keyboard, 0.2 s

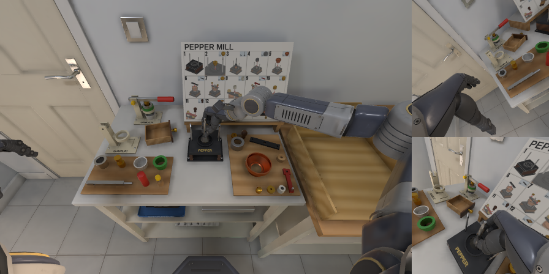R -1 470 438, -35 92 -17, -49 -2 87, 0, tips 16 37 124, 16 57 125, 7 46 63, -10 43 56, -22 42 51. L -477 383 218, 0 100 0, 0 0 -100, 96, tips 15 12 123, 21 -106 124, 4 -106 125, -13 -107 122, -28 -104 102. Base. Head 0 49. Camera 580, 0 75 66, 100 0 0

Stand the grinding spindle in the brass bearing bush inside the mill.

R> f1 thumb -1 -10 3 index -1 8 3
